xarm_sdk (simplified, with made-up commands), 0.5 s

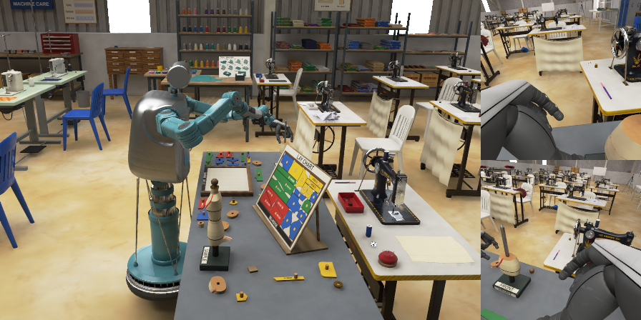R 488 -198 336, 1 58 -81, 100 0 1, 41, tips 15 8 125, 15 85 126, 6 43 74. L 698 165 147, 17 -55 -82, -96 -27 -1, 37, tips 15 -11 124, 15 -83 126, 6 -44 74. Base. Camera 374 -2191 854, 3 94 -33, 100 -2 1
right.set_servo_cartesian([488.5, -198.0, 335.8, 179.4, -35.7, 90.2])
right.set_gripper_position(361)
right.move_thumb(15.2, 8.3, 124.7)
right.move_index(15.0, 84.8, 125.8)
right.move_middle(6.4, 43.5, 74.4)
left.set_servo_cartesian([697.7, 165.1, 146.8, -179.2, -35.3, -74.6])
left.set_gripper_position(331)
left.move_thumb(15.4, -10.9, 124.4)
left.move_index(15.5, -83.1, 125.5)
left.move_middle(6.3, -43.7, 74.3)
base.move(0.0, 0.0, 0.0)

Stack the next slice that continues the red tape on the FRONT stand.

right.set_servo_cartesian([488.6, -198.1, 335.8, 179.4, -35.7, 90.2])
right.move_thumb(15.3, 8.5, 124.7)
right.move_index(14.9, 84.6, 125.8)
right.move_middle(6.4, 44.0, 74.1)
left.set_servo_cartesian([730.8, 231.5, 81.4, -179.5, -35.1, -51.5])
left.set_gripper_position(336)
left.move_thumb(15.4, -10.5, 124.4)
left.move_index(15.7, -83.2, 125.5)
left.move_middle(6.3, -43.7, 74.4)
base.move(-0.1, -0.2, 0.0)
